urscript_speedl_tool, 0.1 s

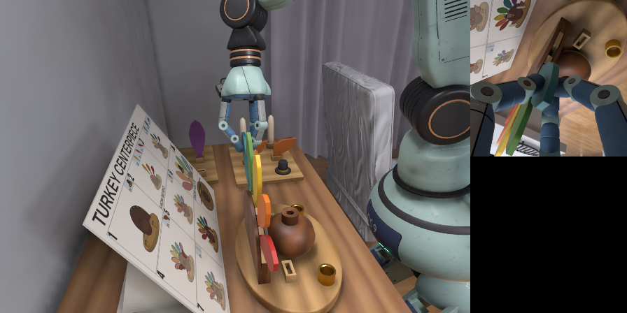R 8 272 555, -3 93 -37, 99 7 10, 3, tips 0 -12 146, 6 5 144, -6 6 144. Base. Camera 481, -3 47 88, 100 6 0

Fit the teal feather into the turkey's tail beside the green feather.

speedl(in_tool([-0.003, 0.003, 0.006, 0.00, 0.00, 0.00]), a=5)
rq_move(255)
set_thumb([0.000, 0.000, 0.000])
set_index([0.000, 0.000, 0.000])
set_middle([0.000, 0.000, 0.000])
set_base([0.000, 0.000, 0.00])
